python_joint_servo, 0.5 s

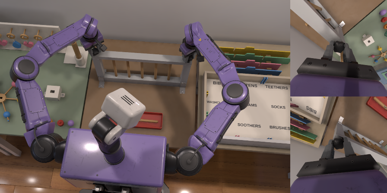R joints 104 38 67 74 76 95 146, 605 -250 293, 0 0 -100, -61 79 -1, 32. L joints 111 29 56 75 89 88 -131, 599 196 293, 0 1 -100, -61 79 0, 32. Torso joints 809. Base. Camera -187 -130 1648, 39 4 -92, 10 -100 -1
right.servo_j([1.823, 0.664, 1.163, 1.297, 1.326, 1.661, 2.550])
right.gripper.move(0.032)
left.servo_j([1.939, 0.511, 0.977, 1.313, 1.547, 1.530, -2.289])
left.gripper.move(0.032)
torso.move(0.809)
base.move(0.000, 0.000, 0.000)

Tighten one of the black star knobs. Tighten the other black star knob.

right.servo_j([1.841, 0.660, 1.134, 1.299, 1.356, 1.641, 1.953])
right.gripper.move(0.048)
left.servo_j([1.931, 0.508, 0.984, 1.302, 1.551, 1.542, -1.692])
left.gripper.move(0.048)
base.move(0.000, 0.000, -0.001)
